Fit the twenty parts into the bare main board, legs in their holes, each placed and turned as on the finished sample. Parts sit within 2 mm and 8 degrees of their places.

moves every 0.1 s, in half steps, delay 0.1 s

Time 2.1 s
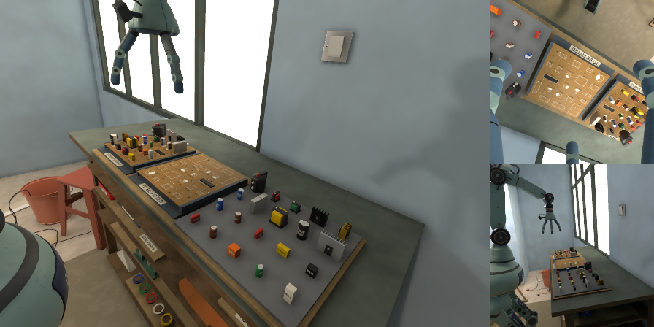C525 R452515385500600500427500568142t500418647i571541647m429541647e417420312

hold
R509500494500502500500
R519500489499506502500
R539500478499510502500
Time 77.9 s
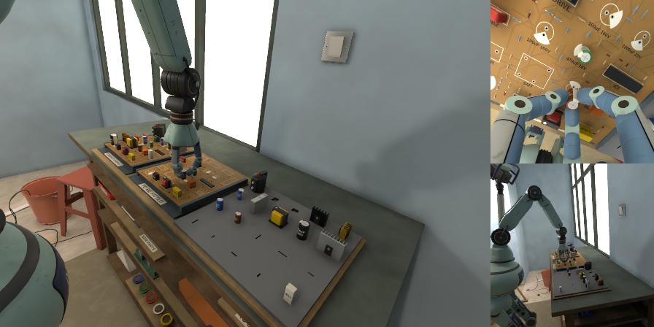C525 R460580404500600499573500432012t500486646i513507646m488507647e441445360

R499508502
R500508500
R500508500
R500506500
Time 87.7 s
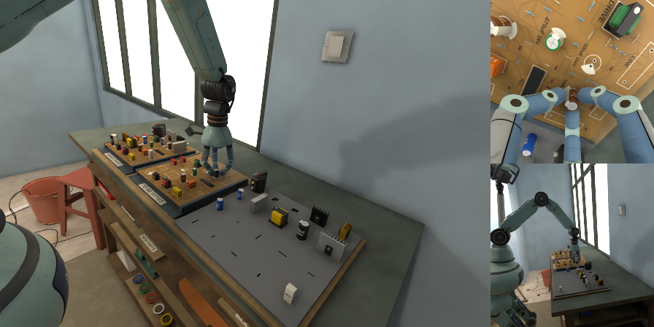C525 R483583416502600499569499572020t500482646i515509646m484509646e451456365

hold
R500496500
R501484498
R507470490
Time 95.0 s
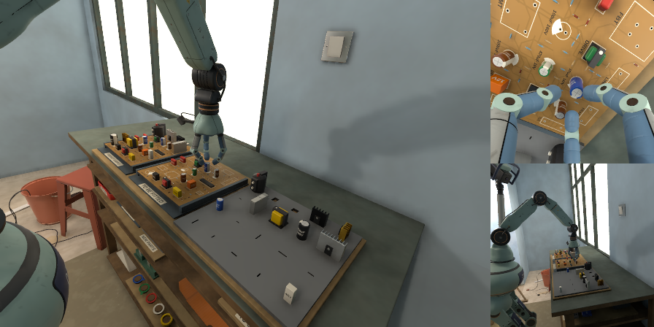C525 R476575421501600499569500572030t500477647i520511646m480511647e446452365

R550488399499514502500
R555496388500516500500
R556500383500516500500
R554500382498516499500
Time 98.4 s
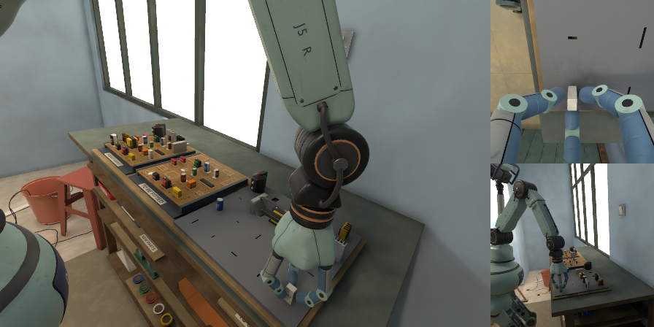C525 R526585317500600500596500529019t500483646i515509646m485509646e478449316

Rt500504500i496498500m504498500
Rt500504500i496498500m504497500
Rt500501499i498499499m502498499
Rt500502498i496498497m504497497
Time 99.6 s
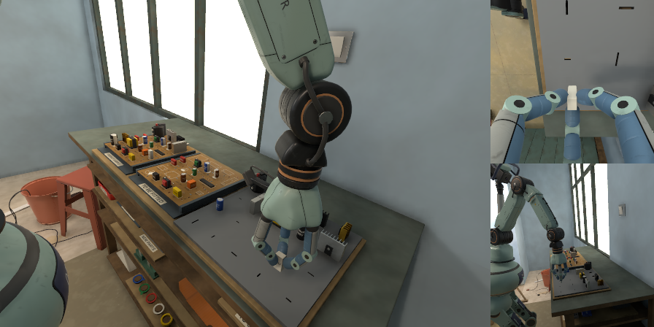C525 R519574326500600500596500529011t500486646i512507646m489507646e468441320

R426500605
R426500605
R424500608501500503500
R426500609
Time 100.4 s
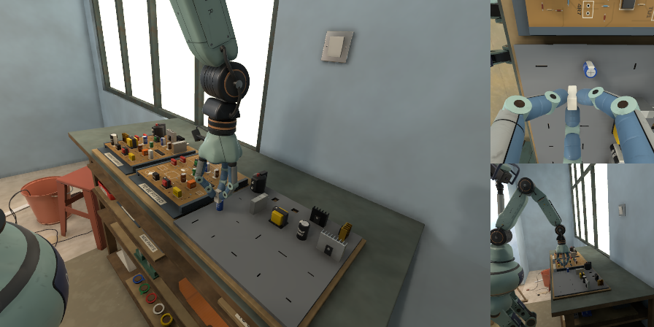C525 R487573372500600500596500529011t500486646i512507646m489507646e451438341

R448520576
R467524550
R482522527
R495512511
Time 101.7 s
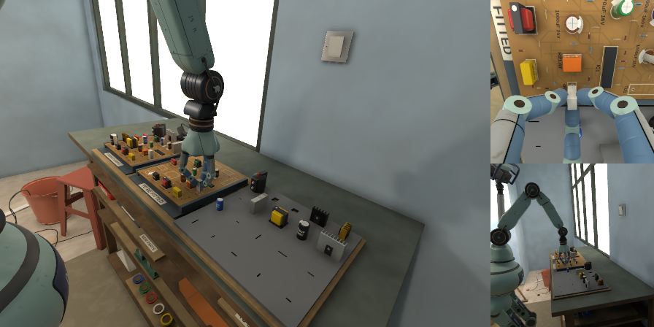C525 R475579390498600502596501528011t500486646i512507646m489507646e448442352

R500506500
R500508500
R500508500
R500506500
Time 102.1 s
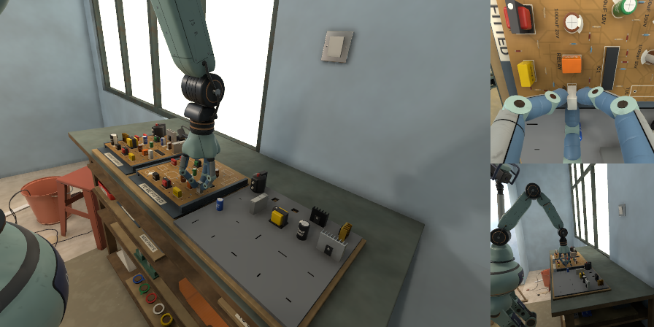C525 R475581390498600502596501528011t500486646i512507646m489507646e449443353

hold
Rm501499499
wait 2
Rt500502499i499498499m501499500
Rt500501500i500499500m501500500
Rt500498500i502501500m498501500
Rt500496500i504502500m496502500
Rt500490500i508505500m491505500
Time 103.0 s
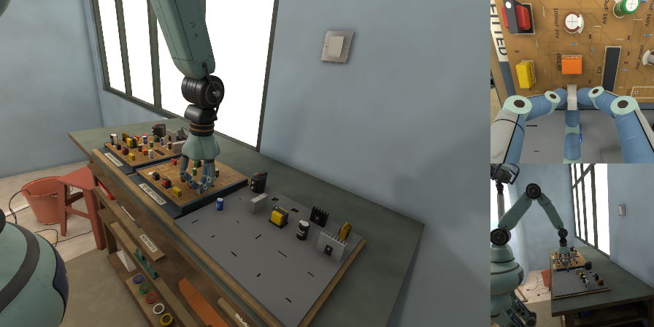C525 R475582390498600502596501528012t500485646i513507646m489507646e450444353

Rt500491500i508505500
hold
Rt500498500
R501494498
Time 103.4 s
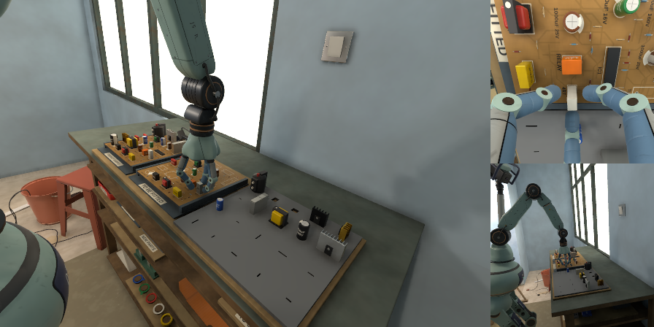C525 R475582390498600502596501528031t500476646i520512646m481511646e450444353

R505482496500496500500
R514472490498486499500
R530466477498470499500
R546474463498454499500
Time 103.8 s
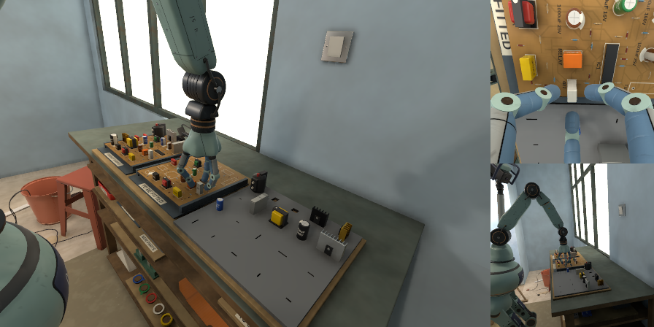C525 R476578389498600501594501533033t500475646i522512646m480512646e449442351

R556498455498444499500
R551518459499448497500
R539528470499462497500
R521524483498478499500
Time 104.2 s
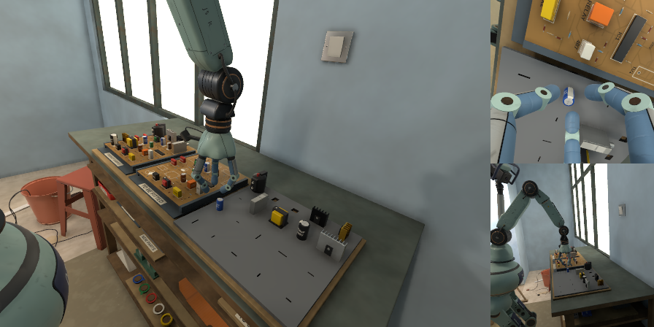C525 R487577380499600501576500565033t500475646i522512646m480512646e453441346

R509512494498490499500
hold
hold
R499512502t500504500i497498500m503498500
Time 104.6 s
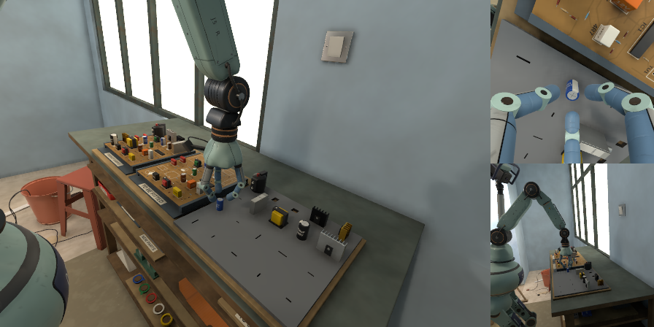C525 R490580378499600500569501573033t500475646i522512646m480512646e456443347

R500522500t500505500i496498500
R500524500t500504500
R500520500t500501500i499499500
R500512500t500501500i499499500m501499500
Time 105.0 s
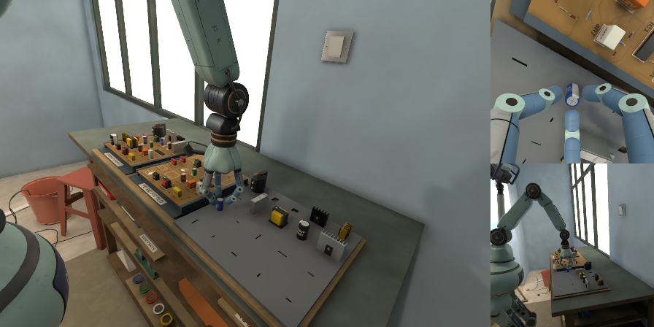C525 R490584378499600500569501572026t500480646i519511646m482510646e458446348

Ri499499500
hold
Ri499500500
Rt500505500i496498500m503498500
hold
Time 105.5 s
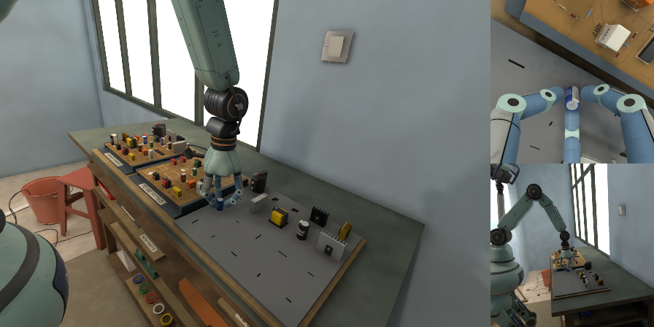C525 R490585378500600500569500572023t500481646i517510646m483509646e458447349

Ri496498500m503498500
Rt500505500i496498500m504498500
Rt500499500i500500501
Rt500502499i497498499m503499499
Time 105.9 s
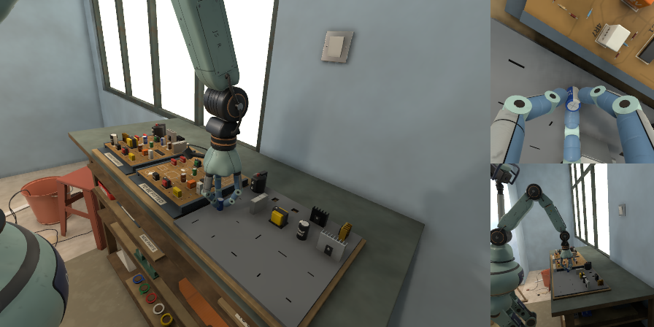C525 R490585378500600500569500572015t500486647i514508647m486508647e458447349

R500500500t500503498i496497497m503498498
R499488502
R498472503500498500500
R490450512500488500500i497499499
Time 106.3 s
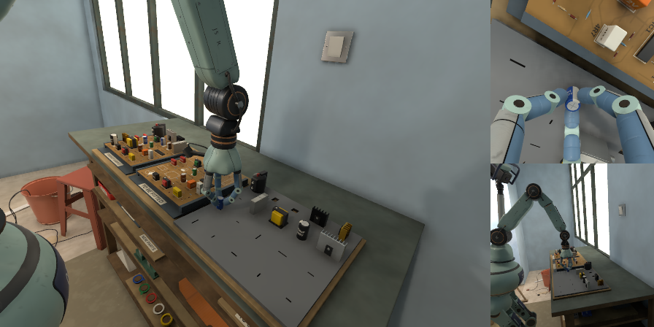C525 R490583378500600500569500573015t500485646i514507646m486507646e458446348

R481436526500474500500
R467442546500456500500
R456462562500440500500
R447482573500428500500
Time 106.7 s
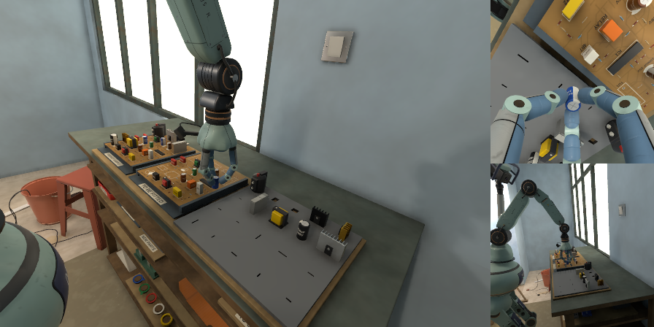C525 R484571385500600500548500588015t500486646i514508646m486507646e450439346

R444494578500424500500
R443500580499422502500
R443502580499422502500
R443502580502422501500i496497498
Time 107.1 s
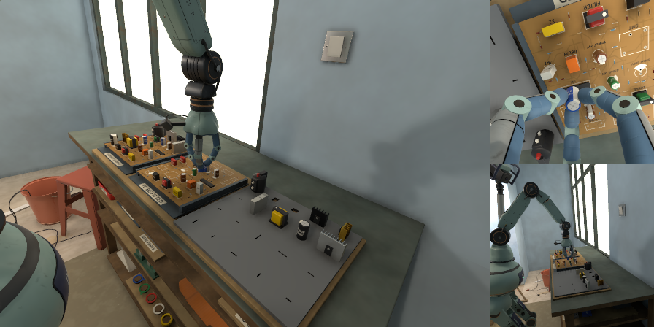C525 R472570402500600499492501600015t500486646i514508646m486507646e444440353

R444506578502424501500
R448524571502428501500
R456540562502438501500
R469540547502456501500
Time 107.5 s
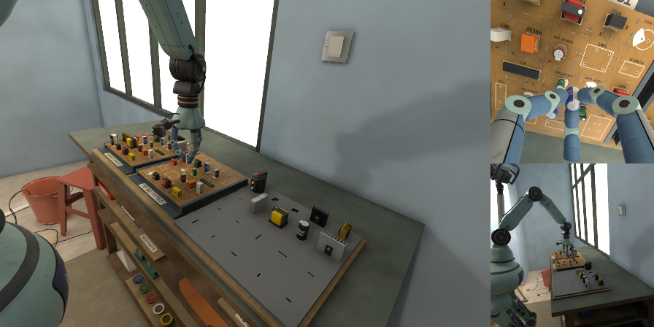C525 R460574418500600499441501580015t500486646i514508646m486507646e439446362

R480532527502474501500
R491518511500488500500
hold
R500500500
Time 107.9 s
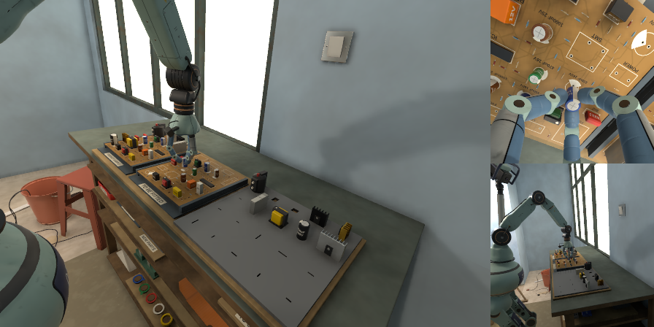C525 R456579424500600499427501569015t500486646i514508646m486507646e438452369

R500500500502500501500
hold
hold
hold
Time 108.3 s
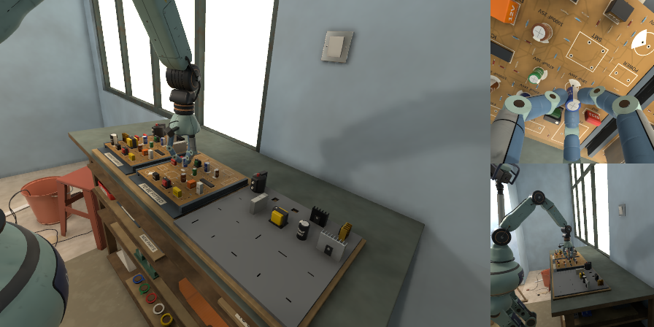C525 R456579424499600500427500569015t500486646i514508646m486507646e438451368

R501502498
R502504497502500501500
R502508497
R500508500
R499508502
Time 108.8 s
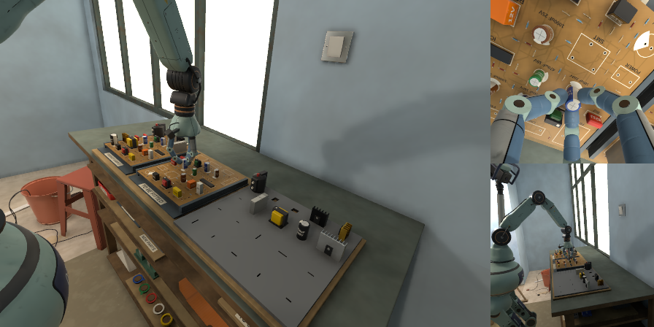C525 R457580423499600500427499569015t500486646i514508646m486507646e439452368

R500506500
R500506500
R500506500
R500504500
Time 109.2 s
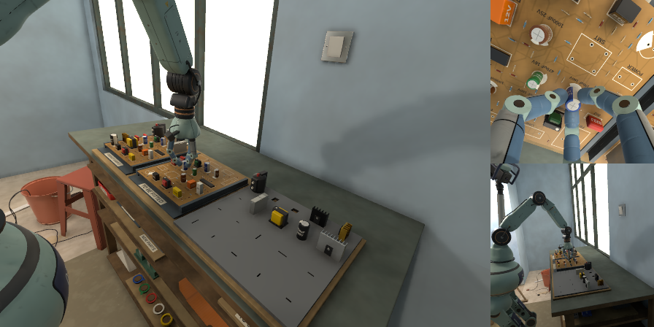C525 R456582423499600500427499569015t500486646i514508646m486507646e439453369

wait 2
Rt500501499i498499499m502500499
Rt500499500i500500501m501500500
Rt500498500i502501500m498501500
Rt500496500i504502500m496502500
Rt500489500i509505499m490506500
Ri508505500
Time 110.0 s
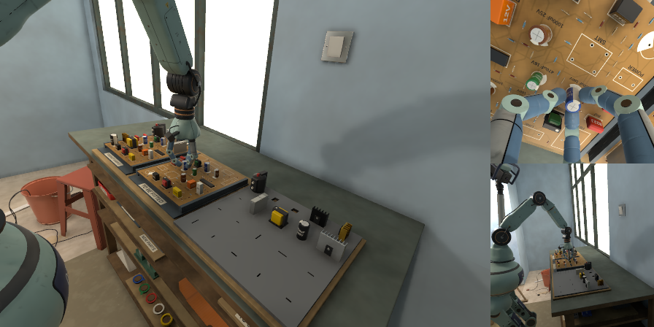C525 R456582423499600500427499569020t500482646i516509646m484509646e439453369

Rm494504500
hold
R503494499
R507482497
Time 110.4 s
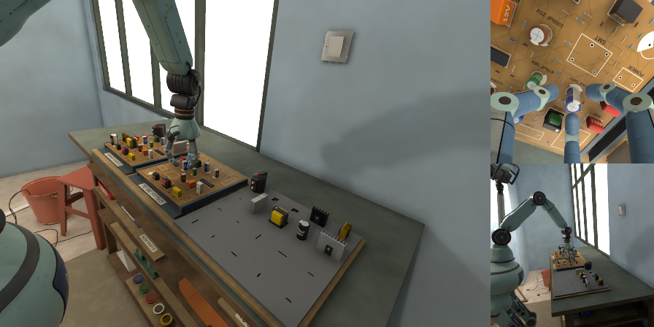C525 R456582423499600500427499569037t500474646i523513646m477513646e439453369

R523464487
R545448472
R571450458
R594468445
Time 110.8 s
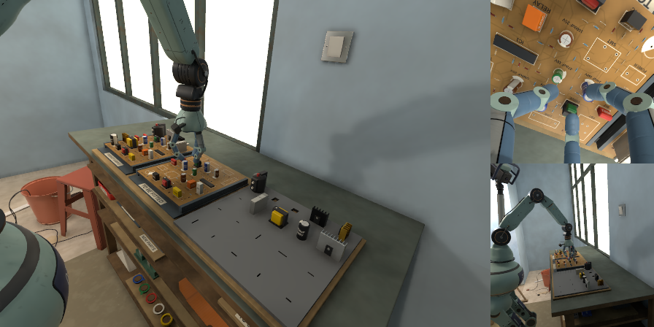C525 R464573419499600501427499569038t500474646i523513646m476514646e440448364

R608486437
R613496434
R613500434
R615500432
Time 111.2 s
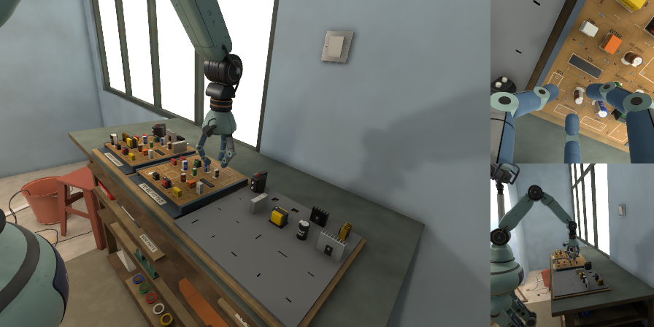C525 R487570405498600501427498569038t500474646i523513646m476514646e450446356

R615500432
R613500434
R613500434498500496500
R613500434
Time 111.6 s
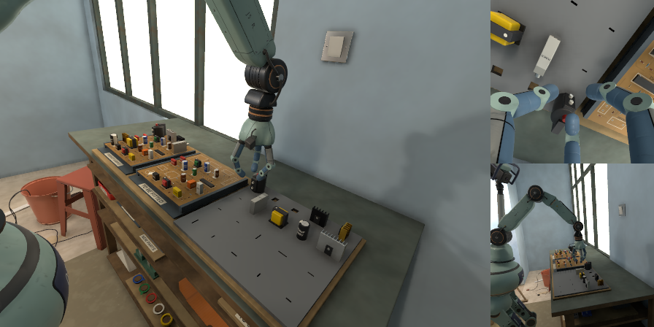C525 R513570391498600501427498569038t500474646i523513646m476514646e461449349

R613500434
R613500434
R613502434
R615502435
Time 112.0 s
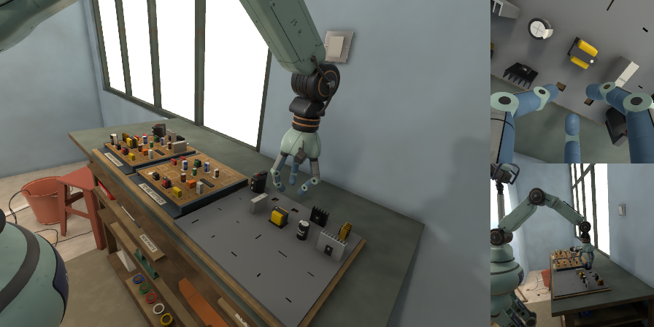C525 R538570376499600500427499569038t500474646i523513646m476514646e473456343

R608514437
R598532442
R577540455
R551538469
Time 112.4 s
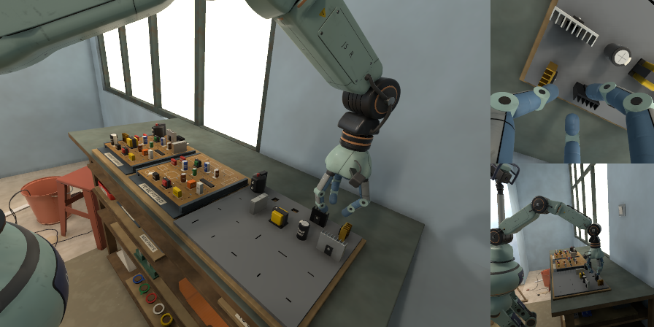C525 R560575363499600500427499569038t500474646i523513646m476514646e486470336

R527524484
R508510496
R502502501
hold
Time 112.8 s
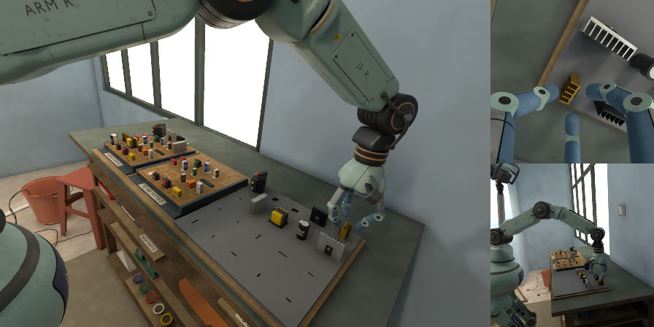C525 R565579360499600500427499569038t500474646i523513646m476514646e491478334

hold
R497510501498502499500t500501500i498499500m501499500
R497520501
R500524500m501500500
R502520501t500501500m501500500
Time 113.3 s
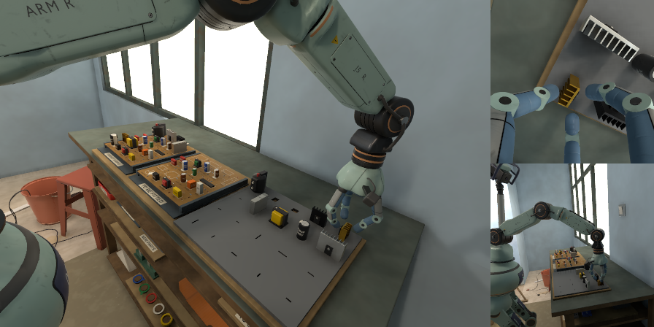C525 R565581360500600499428500569036t500474646i522513646m477513646e491479335

R500510500i499499500
R500502500i498499500m501499500
Rt500501500i499500500m502499500
Ri499499500m501499500
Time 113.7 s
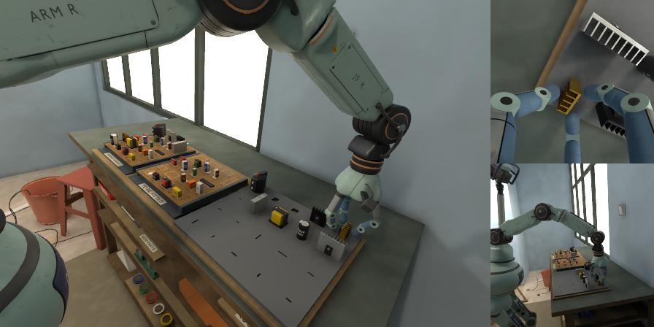C525 R565584360500600500428500569033t500475646i520512646m478513646e492481335

Rt500504500i496498500m503498500
hold
Rt500504500i496498500m503498500
Rt500504500i496497500m503498500
Rt500504500i496497500m503498500
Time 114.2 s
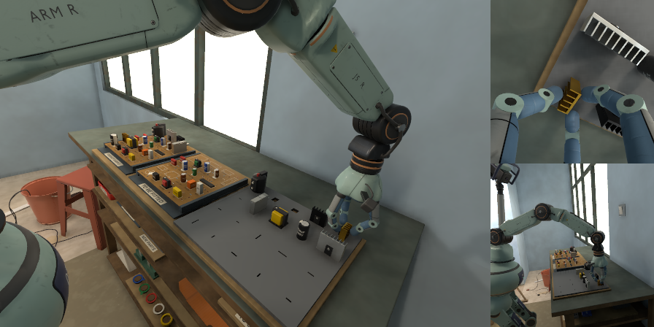C525 R565584360500600500428500569026t500479646i517510647m481511646e492481335

Rt500504500i496497500m503498500
Rt500499500i500499500m504498500
Rt500502499i496497498m503498499
R500498500t500503498
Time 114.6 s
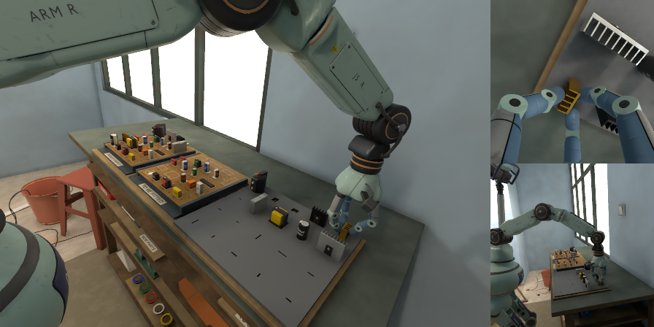C525 R565584360500600500428500569020t500481647i514508647m484509647e492480335

R500488500t500505499i495497498
R497472501i496497498
R488448507500504500500t500504499
R474432514500510500500i498496498
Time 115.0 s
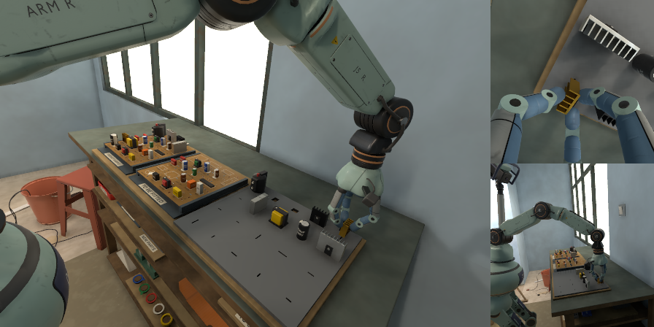C525 R565579360500600500428500570018t500482647i513509647m485509646e491478335

R446438527500518500500
R421454539500528500500
R401474552499536502500
R390492554501540503500
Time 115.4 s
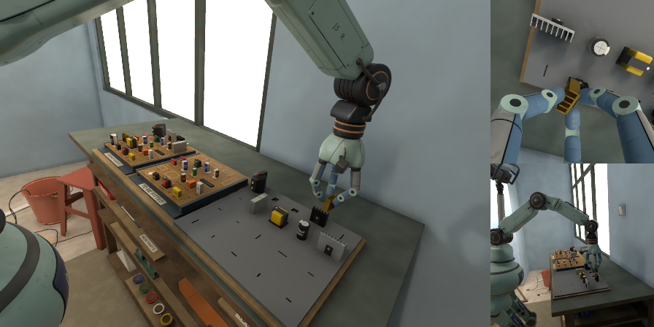C525 R551567367501600500441501581018t500482647i513508646m485509646e482464337

R385500558502540501500
R385500558500540500500
R384500560499542502500
R384500560501542503500
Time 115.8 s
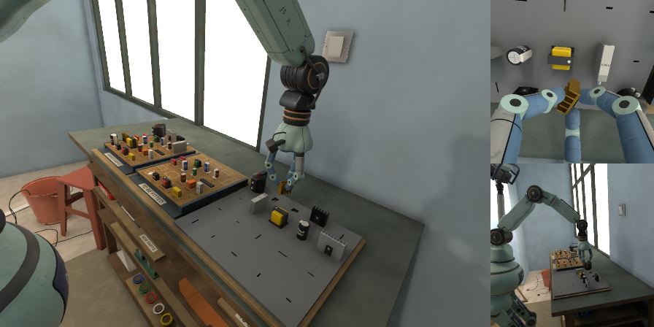C525 R526567379501600499468501595018t500482647i513508646m485509646e469452342

R386500557501542503500i498496499m499498500
R386500557501542503500
R387500559502542501500
R387500559502542501500
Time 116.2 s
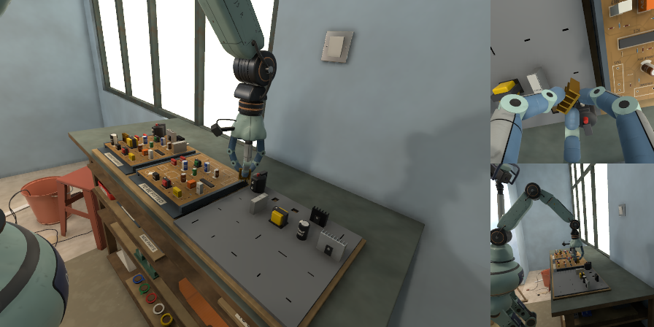C525 R501567392500600499499501600018t500482647i513508647m485509646e457445348

R385500558501542503500
R385500558501542503500
R385500558501542503500
R387500559502542501500
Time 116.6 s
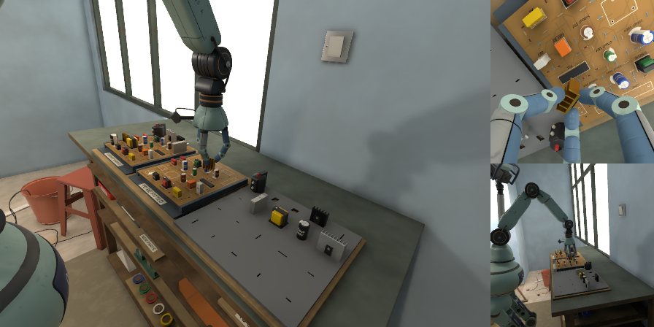C525 R476567405500600499530500595018t500482647i513508647m485508646e446442353

R385504558502542501500
R389510556501542503500
R398528553501538503500
R413546545502532501500
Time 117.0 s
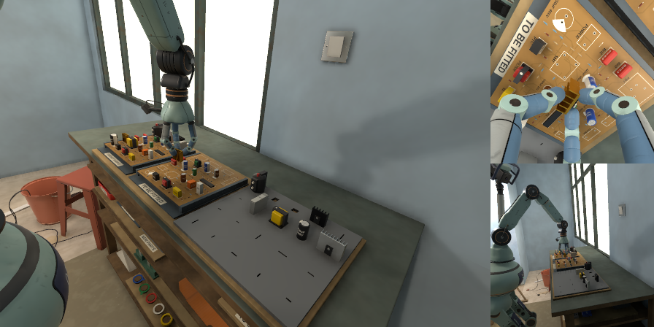C525 R451569417500600500558500581018t500482647i513508647m485508646e435442359

R437546533500524500500
R463532519501514503500
R485518509501506503500
R496506502
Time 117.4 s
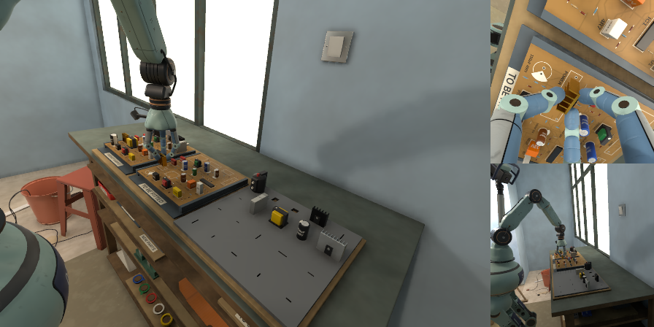C525 R439577423499600499570501571018t500482647i513508647m485508646e430448368

hold
hold
R502502501
R501504503496496502500
R501506503
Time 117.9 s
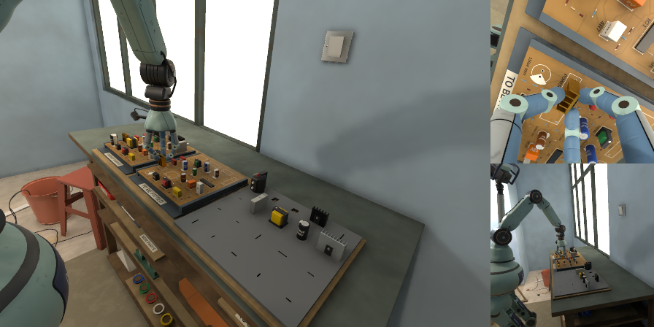C525 R439578424499600499570501571018t500482647i513508647m485508646e430448369

R501506503
R502506501
R500508500
R500508500
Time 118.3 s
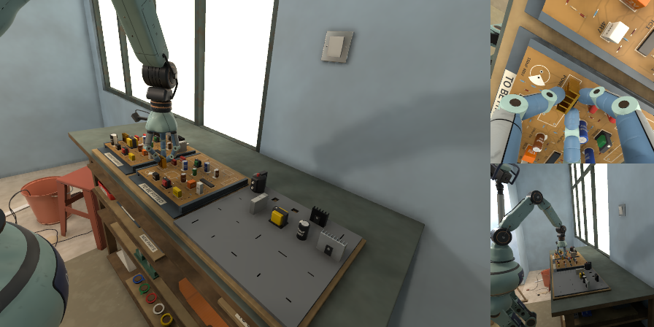C525 R439579424498600498569503572018t500482647i513508647m485508646e430450370

R500508500
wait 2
Ri499497499m500499500
Rt500501500i500499500
Rt500499500i501501500m499501500
Rt500497500i503502500m497502500
Rt500495500i505502500m495503500
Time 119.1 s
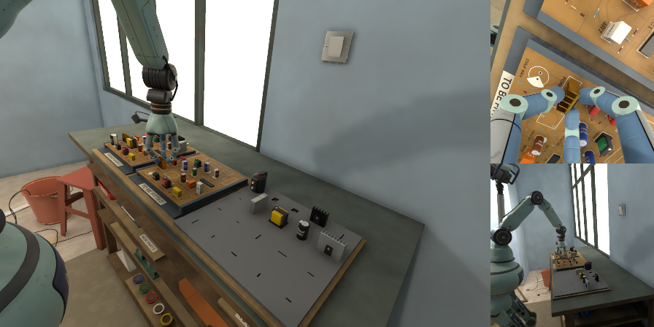C525 R439580424498600498569503572019t500481647i513509647m485509646e430451371

Rt500490500i511506500m491505501
Rt500493500i509504500m494504501
hold
hold
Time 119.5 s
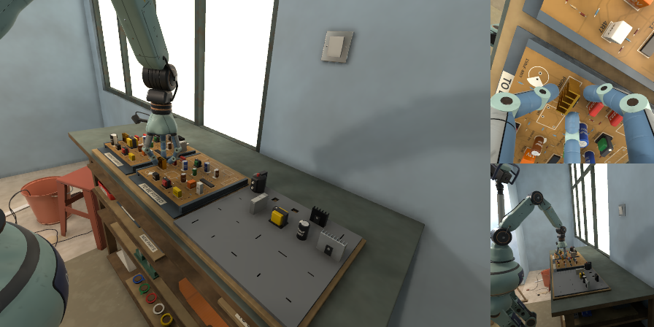C525 R439581424498600498569503572037t500472647i522513647m478513647e430451371

Rt500501500m499500500
R500498500
R504488498500498500500
R513476492500496500500
R532464478500490500500
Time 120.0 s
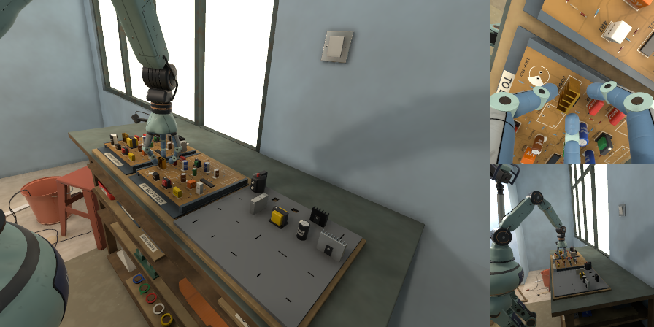C525 R439580424498600498568503573039t500473647i524514647m476514647e430450370

R552462465500484500500
R576476450500478500500
R597490437500472500500
R606498431500468500500
